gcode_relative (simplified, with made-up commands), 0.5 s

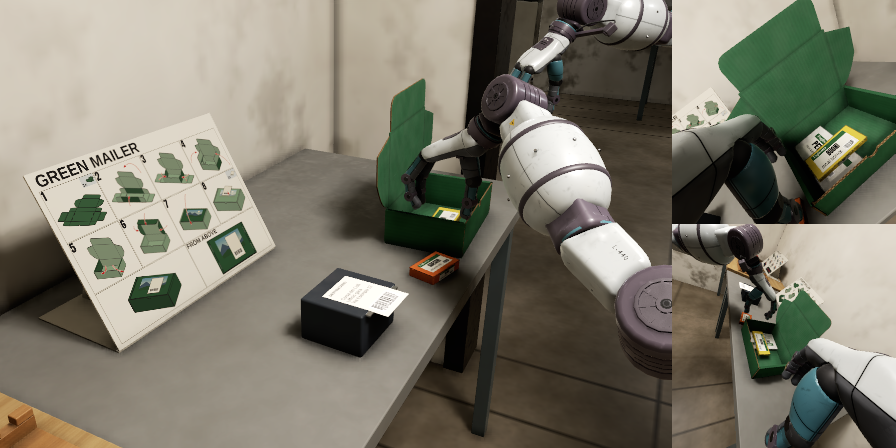R 609 -259 224, 2 -1 -100, 71 71 0, 80, tips 21 8 153, 29 109 155, 6 108 154. L 719 128 116, 4 0 -100, -98 20 -4, 77, tips 22 -9 153, 29 -108 155, 6 -105 155. Base. Camera 477 1266 596, 34 -84 -42, -93 -38 0

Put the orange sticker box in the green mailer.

T1 G91 G1 X0.0 Y0.0 Z0.0 A0.0 B0.0 C0.0 S80.4
T2 G91 G1 X-8.3 Y50.7 Z-5.1 A-0.4 B0.1 C-6.2 S80.1
